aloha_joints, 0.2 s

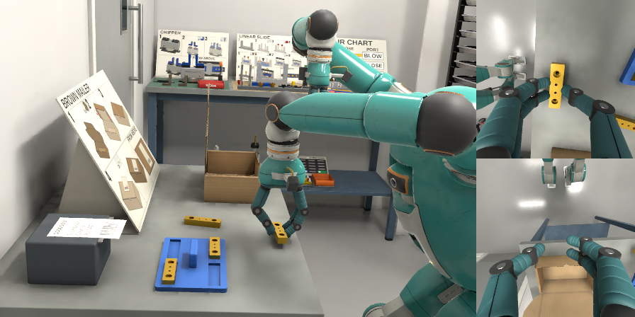R joints 145 61 -71 116 125 -97 1, 365 -69 173, 0 0 -100, 0 100 0, 33, tips 0 -25 145, 12 25 146, -12 25 146. L joints 135 86 -98 112 -71 83 57, 478 261 27, -3 -1 -100, 100 9 -3, 15, tips 0 17 145, 12 -15 146, -12 -16 146. Torso joints 336. Base. Camera 621 1230 451, -5 -96 -28, -100 4 5
[2.356, 1.493, -1.711, 1.956, -1.246, 1.444, 0.995, 0.12, 0.000, 0.017, 0.145, 0.012, -0.015, 0.146, -0.012, -0.016, 0.146, 2.534, 1.062, -1.244, 2.021, 2.180, -1.700, 0.019, 0.26, 0.000, -0.025, 0.145, 0.012, 0.025, 0.146, -0.012, 0.025, 0.146, 0.336, 0.000, 0.000, 0.000]

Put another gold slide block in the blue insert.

[2.332, 1.503, -1.701, 1.815, -1.243, 1.484, 0.851, 0.00, 0.000, 0.010, 0.143, 0.012, -0.009, 0.144, -0.012, -0.010, 0.144, 2.534, 1.062, -1.244, 2.021, 2.179, -1.700, 0.018, 0.27, 0.000, -0.026, 0.145, 0.012, 0.025, 0.146, -0.012, 0.025, 0.146, 0.336, 0.000, 0.000, 0.000]
